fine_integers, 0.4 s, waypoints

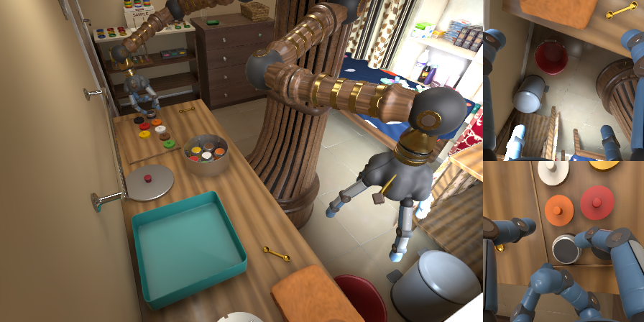R 551 -490 71, -11 31 -94, 33 -88 -33, 19, tips 0 -65 179, 35 0 179, 0 -26 113, -35 0 179. L 557 673 284, 0 0 -100, 70 -71 0, 195, tips 0 110 179, 110 0 179, 0 -110 179, -110 0 179. Base. Camera 1065 709 798, -53 -52 -67, -71 71 1
55060,-49032,7074,-27635,-4938,750,1915,0,-6451,17921,3495,-40,17869,0,-2577,11310,-3517,-5,17852,55683,67336,28367,-29018,-11936,57,19540,0,10970,17886,10979,0,17880,-1,-10980,17881,-10984,0,17878,0,0,0

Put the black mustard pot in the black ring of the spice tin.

55015,-48923,5679,-27701,-4803,832,1907,0,-6446,17919,3461,-39,17882,0,-2566,11312,-3502,-11,17855,55672,67342,28371,-29028,-11941,60,19540,0,10970,17886,10980,0,17880,0,-10981,17880,-10984,0,17878,0,0,0
